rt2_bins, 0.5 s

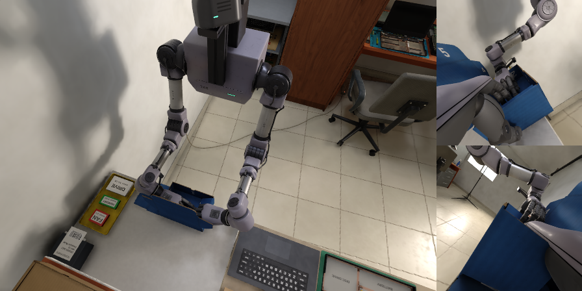R 480 -33 805, 5 41 -91, 7 91 41, 0, tips 33 78 93, 26 110 121, 5 40 64, -11 37 59, -27 36 54. L 487 95 864, 1 -31 -95, -3 95 -31, 48, tips 15 -16 124, 23 -78 125, 5 -79 126, -14 -78 122, -35 -79 109. Base. Camera 769 242 1921, -51 -18 -84, -35 94 1

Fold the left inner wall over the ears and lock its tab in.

0 128 128 128 128 128 128 255 128 128 128 128 128 128 128 128 128 128 128 128 128 128 128 130 127 122 136 128 128 133 128 128 128 128 128 128 128 129 129 128 128 128 128 128 128 128 128 128
